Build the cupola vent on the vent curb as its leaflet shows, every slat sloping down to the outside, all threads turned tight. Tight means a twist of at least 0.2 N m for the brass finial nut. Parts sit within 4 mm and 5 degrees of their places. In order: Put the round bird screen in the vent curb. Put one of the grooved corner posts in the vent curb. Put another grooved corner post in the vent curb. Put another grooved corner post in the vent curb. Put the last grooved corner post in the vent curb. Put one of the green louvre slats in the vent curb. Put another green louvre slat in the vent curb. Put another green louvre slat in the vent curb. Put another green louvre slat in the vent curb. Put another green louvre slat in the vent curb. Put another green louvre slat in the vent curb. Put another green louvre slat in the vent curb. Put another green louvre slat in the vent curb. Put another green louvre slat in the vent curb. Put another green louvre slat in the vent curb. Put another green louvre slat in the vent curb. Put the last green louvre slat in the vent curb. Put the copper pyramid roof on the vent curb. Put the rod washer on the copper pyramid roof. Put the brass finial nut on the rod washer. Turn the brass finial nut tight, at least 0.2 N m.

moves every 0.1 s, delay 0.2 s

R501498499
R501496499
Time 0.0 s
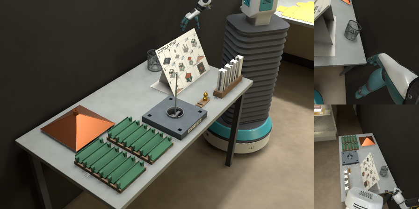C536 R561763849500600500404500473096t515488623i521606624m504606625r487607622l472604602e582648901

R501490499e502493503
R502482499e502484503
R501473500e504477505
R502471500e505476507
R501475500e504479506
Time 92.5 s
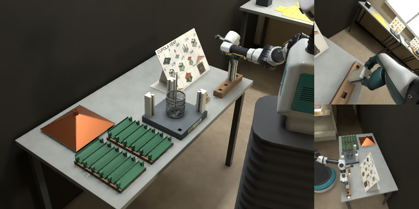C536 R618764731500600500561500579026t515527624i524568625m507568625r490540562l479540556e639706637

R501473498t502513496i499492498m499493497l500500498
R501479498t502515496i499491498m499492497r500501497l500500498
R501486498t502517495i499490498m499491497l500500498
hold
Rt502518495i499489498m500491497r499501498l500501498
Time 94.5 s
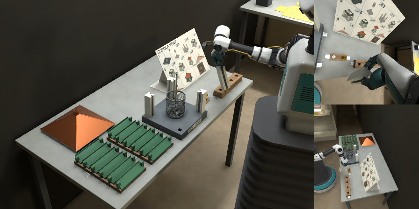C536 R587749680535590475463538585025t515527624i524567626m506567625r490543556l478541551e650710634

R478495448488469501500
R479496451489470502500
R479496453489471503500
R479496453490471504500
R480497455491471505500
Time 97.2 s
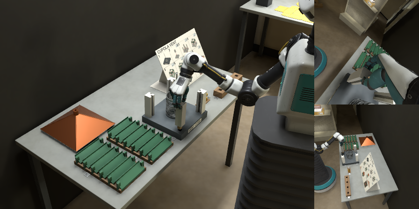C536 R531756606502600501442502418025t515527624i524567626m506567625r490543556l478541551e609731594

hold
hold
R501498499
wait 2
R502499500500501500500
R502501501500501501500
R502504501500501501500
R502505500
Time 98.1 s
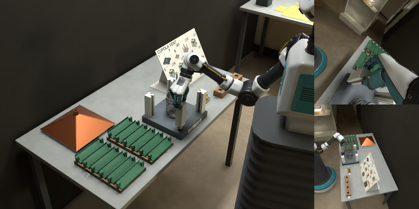C536 R531756606502600501442502419025t515527624i524567626m506567625r490543556l478541551e609731594

R501505499
R500503499
hold
R501499499
Rt503518495i498489497
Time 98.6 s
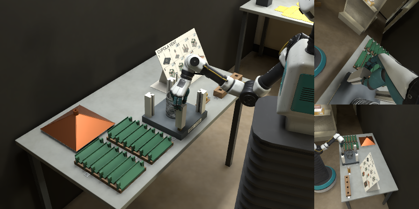C536 R532759607501600501441502419025t515527624i524567626m506567625r490543556l478541551e611731594

hold
hold
R501503499
R501508499
R501511499
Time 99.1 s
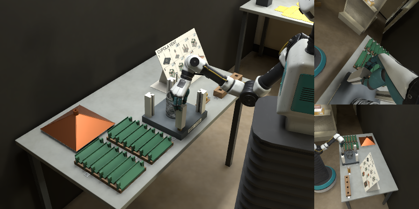C536 R532760607501600501441501419025t516527624i523567626m506567625r490543556l478541551e611732594

R501510499
R501506499
hold
R500499499
hold
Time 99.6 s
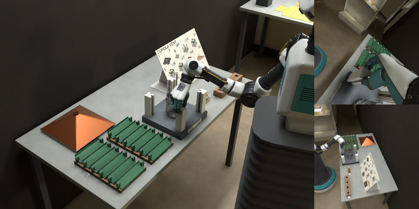C536 R532765607501600501441501419025t516527624i523567626m506567625r490543556l478541551e612732593

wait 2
R501499499t501509498i499495499m500496499
Rt499500500i500499500m500499500
Rt500498500i500502500m500502500
Rt500496500i500504500m500504500
Rt500490500i500512500m500511500r500499502l500499501
Rt500487500m500510500r500497503l500498505
Rt500486500r500498506
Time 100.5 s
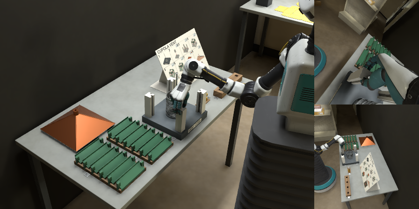C536 R532765607501600501441501419033t515524624i523572626m506572625r490543556l478541551e612732593

Rt500486500i500502499r500499504
Rt500486500
Rt500486500r500500502l501500502
R502495501t500486500
R501491499t500501500r500500502
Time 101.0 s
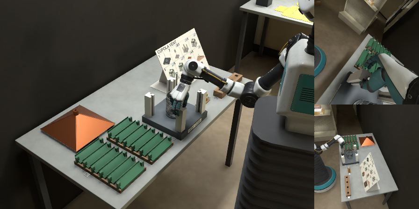C536 R532765607501600501441502419054t515510624i523579625m506579625r490541561l478539556e612732593

R500484498t500507500r500500502l500500502
R500477498r500500502
R500475498t500505500r500500502l500500502
R501478499r500500502
R501485499
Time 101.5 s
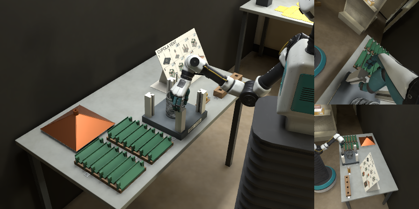C536 R532758607501600501441502419051t515513624i523579625m506579625r490541564l478539559e611731594

hold
hold
hold
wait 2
R500498498
hold
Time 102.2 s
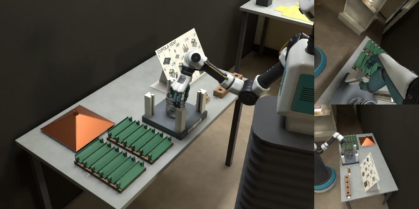C536 R532754607501600501441502419050t515514624i523579625m506579625r490541566l479539560e610730595

hold
hold
B501501503
B502503513
B504506528
B506509542
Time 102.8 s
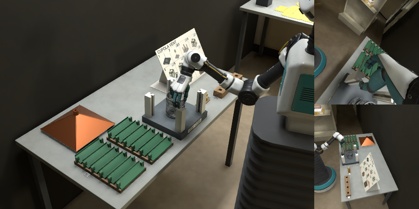C536 R531754606501600501442501419050t515514624i523579625m506579625r490541566l479539560e610730595

B508512553
B509514563
B510516571
B511517574
B511516573
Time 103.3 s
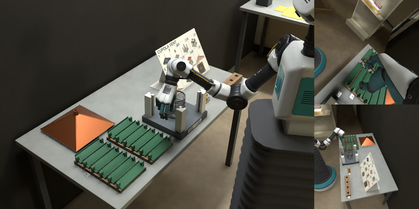C536 R510754576501600501461502408050t515514624i523579625m506579625r490541566l479539560e589730582

B510516572
B509515566
B508513556
B507509544
B505506531
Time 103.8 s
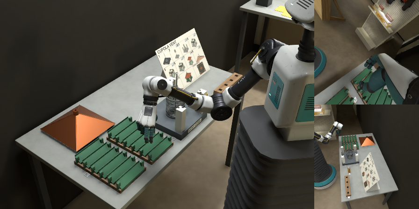C536 R494754537500600502484502401050t515514624i523579625m506579625r490541566l479539560e569731563

B502503516
hold
hold
hold
hold
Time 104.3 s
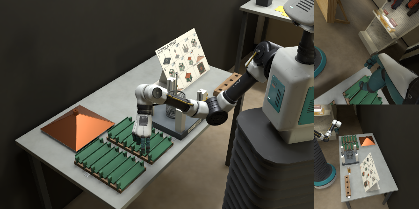C536 R492754528500600502490502400050t515514624i523579625m506579625r490541566l479539560e565731558

R500499498500501500500i500499500m500499500
R497501499501505500500t500512500i500489500m500488500
R494503500501510499500
R489506501501519498500t500511500i500489500m500488500
R484508502502527498500t500509500i500490500m500495500
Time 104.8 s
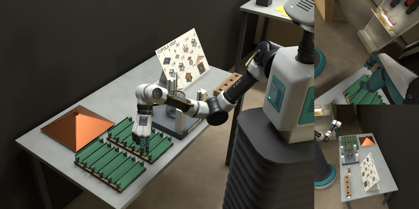C536 R490755528501600502483502401034t515522624i523571625m506570625r490541566l479539560e565731557

R482511503502532498500t500507500i500496500m500495500
R482512504502535499500t499502500i500496500m500496500
R482512505501536499500t500502500i500498500
R482512506501536499500i500499500
R482513507500536500500t501508498i500496499m500497498r500500498l500500498
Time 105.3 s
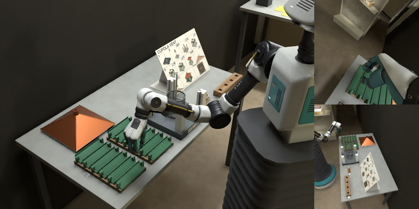C536 R481761531507600502434506425018t515530624i523563625m506562625r490541566l479539560e568732553

R483513508500536500500t500501500i500499500m500498500r500499500l501500500
R483514508500536500500t500507498i500496499m500496498r500500498l500500499
R483514508500536501500t499499500i500501500m500500501r500500501l500500501
R484514507499536502500t500507498i500497499m500497499r500500499l500500499
R485514508498535503500t500496502i500502501m500503501r500500501l500500501
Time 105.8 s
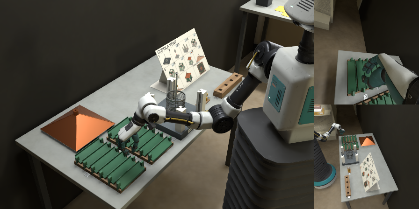C536 R472769535508600496402507480008t515536623i523559624m506558624r490540565l479539559e569733546

R485514508498535503500r500500501
R485515508498535504500
R486516507497532505500
R489518506497528505500
R492519504498519504500
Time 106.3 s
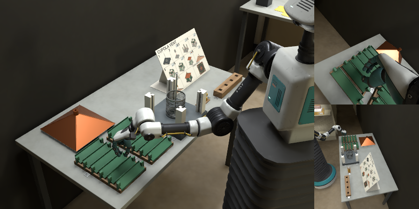C536 R464777539500599490406504535014t515533625i523561625m506561625r490540566l478539560e567731541

R497520502499511503500
R499515501500505502500
R501509500
R501503499
R502502499
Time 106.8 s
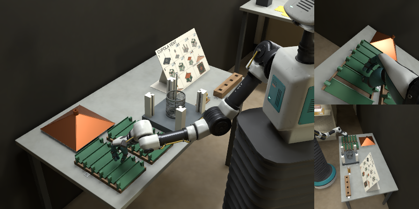C536 R460787540492599488418500557014t515532625i523561625m506561625r490540566l478539560e564729539

hold
hold
hold
R500502498
R499506497
R499510497
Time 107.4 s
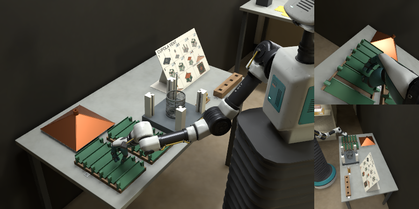C536 R460788540492599488418500557014t515532625i523561625m506561625r490540566l478539560e564729539

R500512499
R501511499
R501507500
R501503500
hold
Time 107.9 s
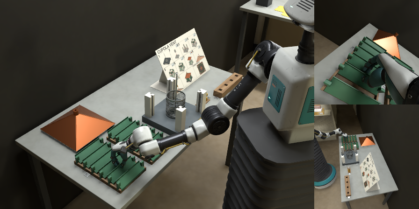C536 R460794540492599488418500557014t515532625i523561625m506561625r490540566l478539560e562727539

hold
R502498499
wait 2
Rt500506500i500495500m500496500
hold
Rt500506500i500495500m500495500
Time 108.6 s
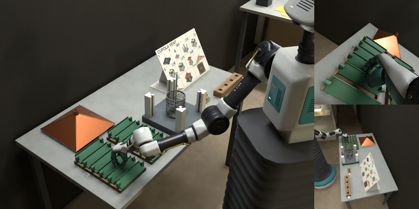C536 R460795540492599488418500557014t515532625i523561625m506561625r490540566l478539560e562728539

Rt500506500i500495500m500495500
Rt500505500i500495500m500495500
Ri500495500m500495500
Rt500504499i500498499m500499500
Rt500509497i499496498m499498498r500500499l501500499
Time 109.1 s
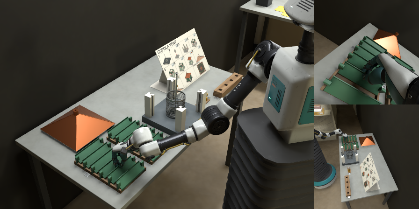C536 R460794540492599488418500557000t515539625i524555626m507554626r490540566l478539560e562728539

Rt501513495i498495497m499497497r500500497l501500497
Rt501514495i498493497m499495497
R501496499r500500497
R501492499t501512496r500500497l501500497
R501485500
